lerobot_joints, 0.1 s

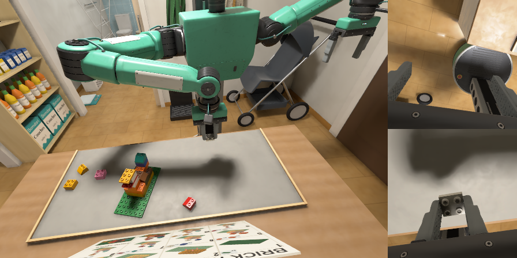R joints 101 40 -105 118 -86 78 80, 489 -141 129, 0 1 -100, -6 -100 -1, 31. L joints -7 116 25 126 -59 88 -138, 398 370 320, 0 0 -100, 0 -100 0, 110. Torso joints 611. Base. Camera 954 -251 567, -76 9 -65, 17 98 -7
{"right_j1.pos": 101.2, "right_j2.pos": 40.3, "right_j3.pos": -105.2, "right_j4.pos": 118.4, "right_j5.pos": -86.0, "right_j6.pos": 78.2, "right_j7.pos": 80.2, "right_grip.pos": 28, "left_j1.pos": -6.6, "left_j2.pos": 115.8, "left_j3.pos": 25.1, "left_j4.pos": 125.6, "left_j5.pos": -59.2, "left_j6.pos": 88.3, "left_j7.pos": -137.6, "left_grip.pos": 100, "t1.pos": 611.1, "forward.pos": 0.0, "left.pos": 0.0, "turn_left.pos": 0.0}

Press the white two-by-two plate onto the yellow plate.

{"right_j1.pos": 102.3, "right_j2.pos": 48.0, "right_j3.pos": -105.1, "right_j4.pos": 116.7, "right_j5.pos": -85.5, "right_j6.pos": 80.5, "right_j7.pos": 74.5, "right_grip.pos": 16, "left_j1.pos": -6.7, "left_j2.pos": 115.9, "left_j3.pos": 25.1, "left_j4.pos": 125.6, "left_j5.pos": -59.2, "left_j6.pos": 88.2, "left_j7.pos": -137.6, "left_grip.pos": 100, "t1.pos": 611.2, "forward.pos": 0.0, "left.pos": 0.0, "turn_left.pos": 0.0}
